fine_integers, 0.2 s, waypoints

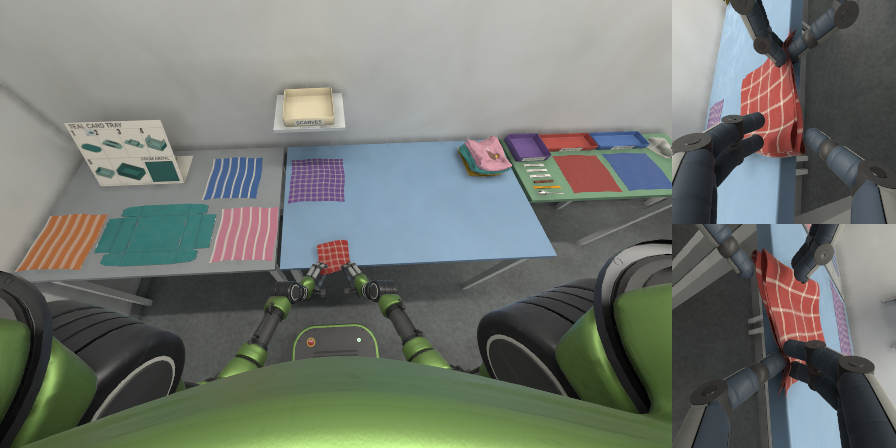R 402 -57 771, 75 50 -43, 50 -1 86, 0, tips 0 -7 142, 12 8 144, -12 10 144. L 394 38 774, 70 -52 -48, -56 1 -83, 37, tips 0 28 146, 12 -26 147, -12 -26 147. Base. Camera 96 -3 1733, 48 -2 -88, -4 -100 0
40150,-5676,77095,14233,19182,14160,0,0,-725,14186,1152,791,14407,-1151,954,14426,39357,3804,77430,-14594,19968,-13992,3675,0,2771,14567,1152,-2604,14720,-1151,-2623,14695,0,0,0

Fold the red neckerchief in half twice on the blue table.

40101,-5665,77314,14233,19179,14160,0,0,75,13886,1152,153,14197,-1152,322,14230,38992,3921,77667,-14936,20187,-13807,3901,0,2827,14563,1152,-2769,14718,-1151,-2678,14690,6,0,2
